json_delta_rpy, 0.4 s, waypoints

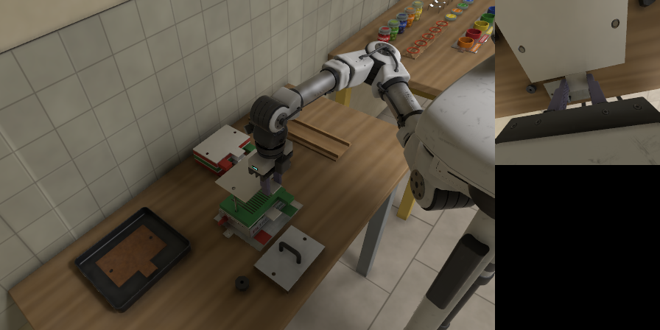R 548 195 159, 0 0 -100, 19 -98 0, 35. Base. Camera 52 582 856, 60 -39 -70, -60 -80 -7

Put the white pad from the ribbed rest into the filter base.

{"arm": {"position": {"x": -1.0, "y": 0.9, "z": -10.9}, "rotation": {"roll": -3.4, "pitch": -5.2, "yaw": 0.2}, "grip": 0.25}}
